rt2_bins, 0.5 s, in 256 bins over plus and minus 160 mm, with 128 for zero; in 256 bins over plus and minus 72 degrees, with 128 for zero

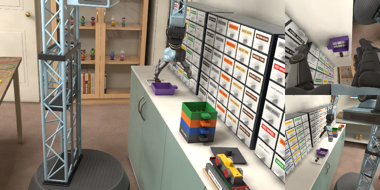R 510 17 158, 2 39 -92, -100 5 0, 152, tips 0 -93 176, 30 91 178, 0 91 178, -30 90 178. Camera 435 -1727 674, -4 94 -35, 100 7 6

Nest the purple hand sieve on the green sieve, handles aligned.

0 110 201 91 128 128 155 0 128 128 128 128 128 128 128 128 128 128 128 128
